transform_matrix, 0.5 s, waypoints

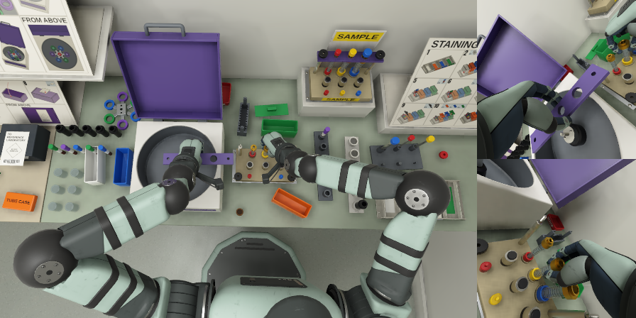R 499 1 99, 1 7 -100, 90 43 4, 9, tips 13 28 105, 20 51 106, 5 49 105, -8 36 47. L 438 202 203, -1 -1 -100, -100 -2 1, 27, tips 13 -18 105, 19 -58 105, 5 -58 105, -8 -36 46. Base. Camera 228 81 1036, 25 1 -97, 4 -100 0
right matrix: -0.432 0.902 0.010 0.499 0.900 0.430 0.066 0.001 0.055 0.037 -0.998 0.099; gripper: 0.009; thumb: 0.013 0.028 0.105; index: 0.020 0.051 0.106; middle: 0.005 0.049 0.105; ring: -0.008 0.036 0.047
left matrix: 0.021 -1.000 -0.009 0.438 -1.000 -0.021 -0.007 0.202 0.007 0.009 -1.000 0.203; gripper: 0.027; thumb: 0.013 -0.018 0.105; index: 0.019 -0.058 0.105; middle: 0.005 -0.058 0.105; ring: -0.008 -0.036 0.046
base: 0.000 0.000 0.000

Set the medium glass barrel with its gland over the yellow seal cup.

right matrix: -0.431 0.902 0.010 0.498 0.900 0.430 0.066 0.001 0.055 0.037 -0.998 0.099; gripper: 0.016; thumb: 0.013 0.024 0.105; index: 0.019 0.055 0.106; middle: 0.005 0.054 0.106; ring: -0.008 0.035 0.047
left matrix: 0.020 -1.000 0.001 0.438 -1.000 -0.020 -0.008 0.202 0.008 -0.001 -1.000 0.203; gripper: 0.012; thumb: 0.014 -0.036 0.100; index: 0.018 -0.049 0.102; middle: 0.005 -0.050 0.102
base: 0.000 -0.001 0.000
